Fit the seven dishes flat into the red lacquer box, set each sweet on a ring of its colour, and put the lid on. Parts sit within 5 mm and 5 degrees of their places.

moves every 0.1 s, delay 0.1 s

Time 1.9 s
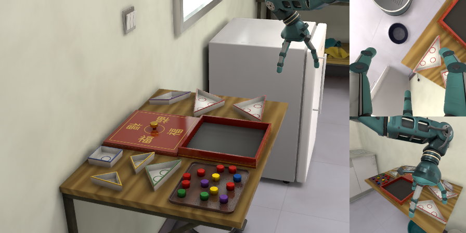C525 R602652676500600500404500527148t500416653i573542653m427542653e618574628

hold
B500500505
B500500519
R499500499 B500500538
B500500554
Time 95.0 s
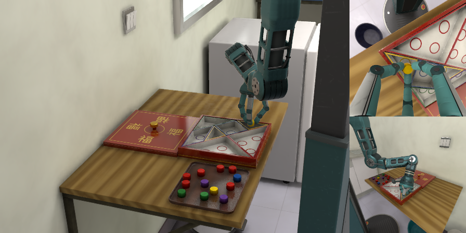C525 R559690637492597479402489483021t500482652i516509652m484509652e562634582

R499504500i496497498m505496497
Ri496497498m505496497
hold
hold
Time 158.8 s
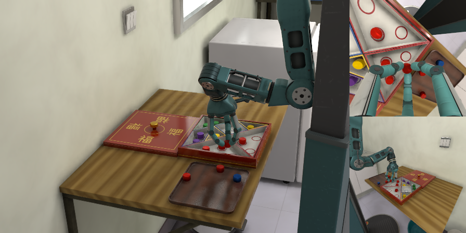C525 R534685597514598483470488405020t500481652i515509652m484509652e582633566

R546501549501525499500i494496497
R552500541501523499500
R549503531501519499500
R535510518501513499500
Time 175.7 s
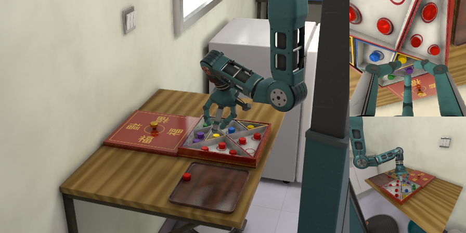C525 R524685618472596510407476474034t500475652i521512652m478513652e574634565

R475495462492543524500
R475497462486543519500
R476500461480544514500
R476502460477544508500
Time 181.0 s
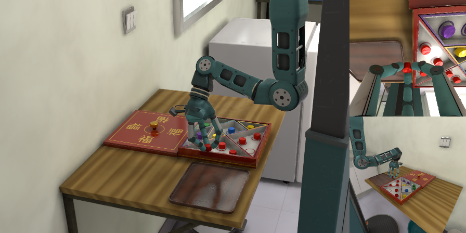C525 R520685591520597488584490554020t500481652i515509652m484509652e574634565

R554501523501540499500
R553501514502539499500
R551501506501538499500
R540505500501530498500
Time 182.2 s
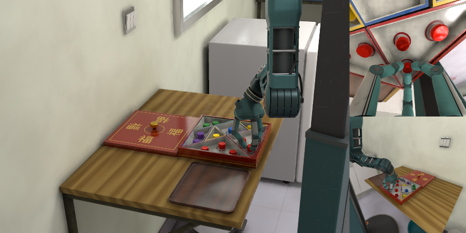C525 R553694601504597478594489468020t500481652i515509652m484509652e563629542

Ri493495497
Ri494495497m506496497
R500501500t500503499i497498499m503498499
R501503500t500499500i500500499m499500500
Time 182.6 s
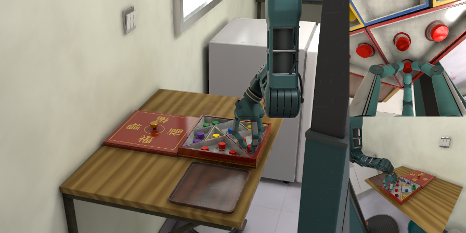C525 R553694601504598478594489468020t500481652i515509652m484509652e563629542

Ri501500500
Rt500498500i502501500m499501500
Rm498501500
Ri503502501
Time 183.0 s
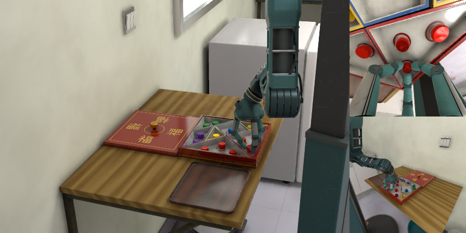C525 R553695601504598478594489468022t500479652i515509651m483510652e563629542

R501501500
Ri504502501
Rm501500500
R501499500t500499500i506503501m499500500
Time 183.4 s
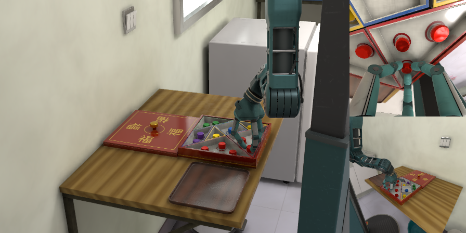C525 R553695601504598478594489468024t500478652i515509651m481511652e563629542

R501497500i507504501
R501493500
R500490500
R500491500i501500500
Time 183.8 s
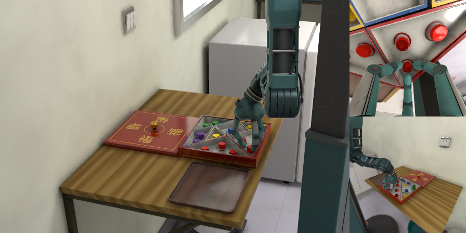C525 R553694601504598478594489468029t500477652i521512652m481511652e563629542

Rt500499500i499499500m499500500
hold
hold
R498495500497496496500
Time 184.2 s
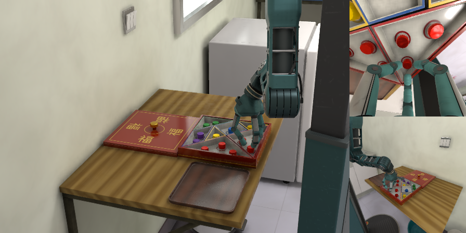C525 R553691601504598478594489468030t500477652i521512652m480511652e563629542

R495490500493492492500
R484490498491490490500m499500500
R472494494491490491500
R463499490493492493500
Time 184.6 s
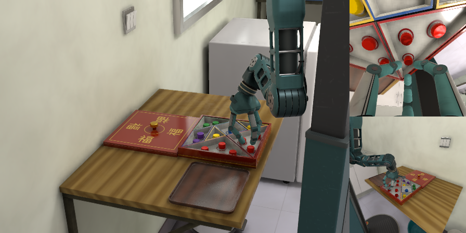C525 R551688600515595472595478478030t500476652i521512652m480512652e569631547

R460501489496496496500
R468502490
R479502493
R491503496
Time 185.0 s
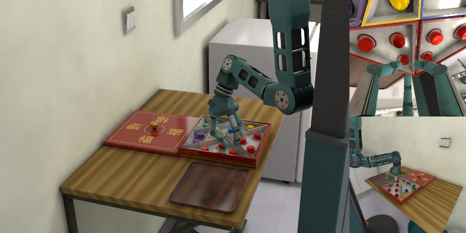C525 R537688596525591467594470487031t500476652i521512652m479512652e575633557

R498503499500500501500
hold
hold
hold
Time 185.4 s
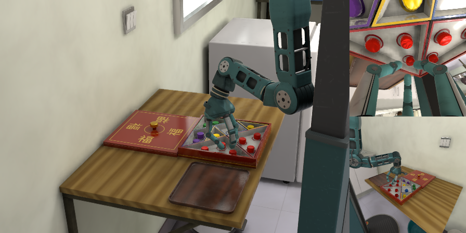C525 R534689595524591467595470487031t500476652i521512652m479512652e575633558

R500506500
R501511500
R501511500
R500507500
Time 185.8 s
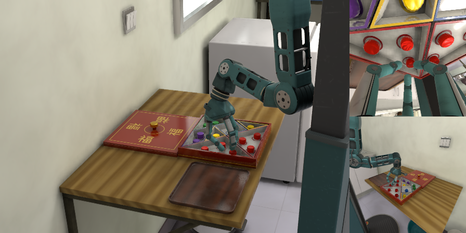C525 R535691595524591467595471487031t500476652i521512652m479512652e575633558

R499504499
R499501498
R500500497
R500500497
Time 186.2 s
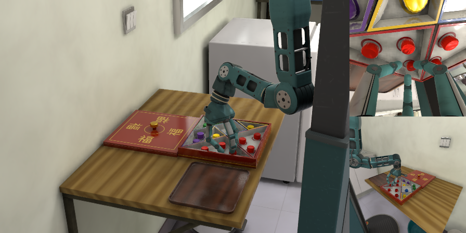C525 R534693595524591467595471487031t500476652i520512652m479512652e576633558

hold
hold
hold
R500497500t500497500i502501500m498501500
R500494501
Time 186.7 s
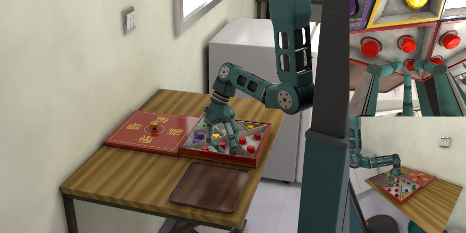C525 R534694594524591467595471487031t500476652i520512652m479512652e576632557

R500490501t500498500
R500487500
R500484500
R499484501
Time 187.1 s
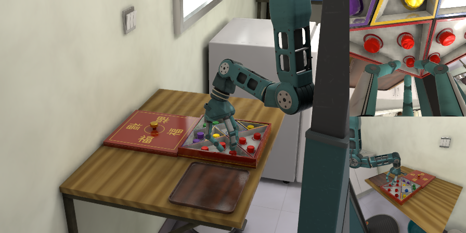C525 R534690594524591467595471486035t500474652i522513652m478513652e576632557

R493488505501500501500
R486493511502499502500
R471498523504498503500
R458499534506498504500
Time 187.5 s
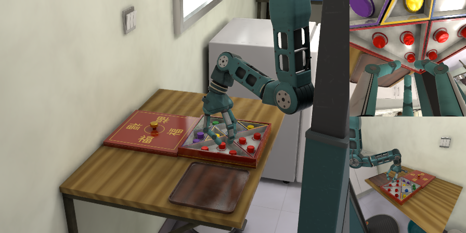C525 R532685596522592469595472487035t500474652i522513652m478513652e575633559

R449500541508498506500
R446500543508497507500
R445500543508497507500
R445499543509498507500
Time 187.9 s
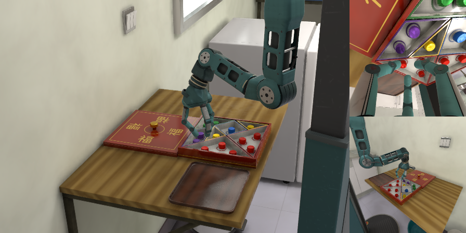C525 R512685612517596478597480488035t500474652i522513652m478513652e564634574

R445499543509498507500
R446499543509497508500
R448500542509497508500
R451501539508498507500
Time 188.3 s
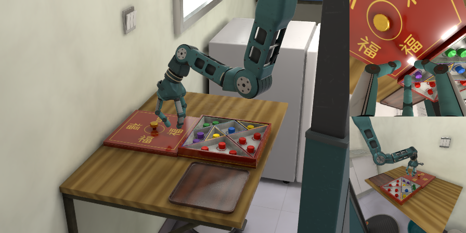C525 R489685630508599490599491490035t500474652i522513652m478513652e549631588

R462505530506498505500
R476508520505499504500
R490509509
R497506502
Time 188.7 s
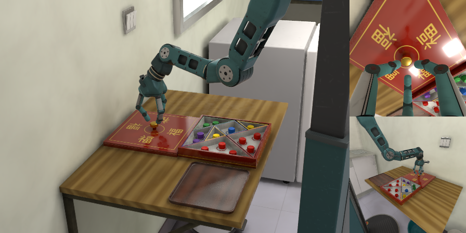C525 R473687643501600499600499492035t500474652i522513652m478513652e538626597

hold
R501501500
hold
hold
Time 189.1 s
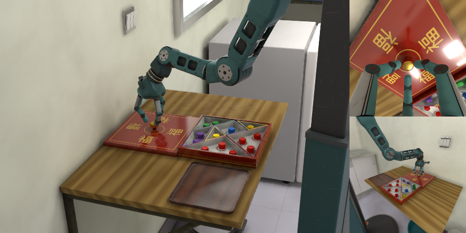C525 R472688643500600500600500492035t500474652i522513652m478513652e538626597

R501506500
R501511500
R501512500
R500509500
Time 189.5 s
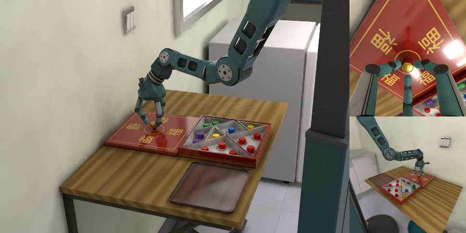C525 R472690643500600500600500492035t500474652i522513652m478513652e538626597

R500505500
R500502500
hold
hold
